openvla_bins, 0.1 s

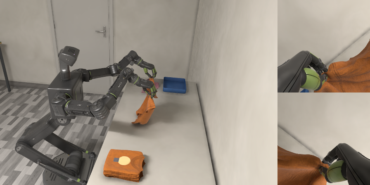R 80 16 1549, 29 85 44, 96 -23 -18, 0, tips 16 44 122, 16 59 126, 4 55 124, -12 52 122, -27 53 109. L 98 -112 1795, 28 88 39, -93 15 34, 0, tips 13 -46 121, 21 -57 125, 4 -56 124, -13 -51 122, -27 -53 109. Base. Camera 1827, 4 -88 -47

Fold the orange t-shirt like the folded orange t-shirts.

129 118 121 128 128 121 0 128 128 128 128 128 128 128 128 128 128 128 128 128 128 128 128 117 121 127 129 122 1 128 128 128 128 128 128 128 128 128 128 128 128 128 128 128 128 128 128
